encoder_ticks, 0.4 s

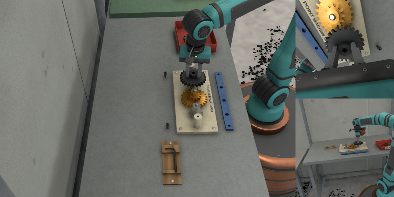R joints -32 -13 115 0 79 122, 448 241 91, 0 0 -100, 100 -1 0, 32. Camera 469 1198 971, 11 -67 -73, -99 -13 -4
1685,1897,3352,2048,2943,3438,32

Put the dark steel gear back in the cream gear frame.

1685,1900,3372,2048,2921,3438,22
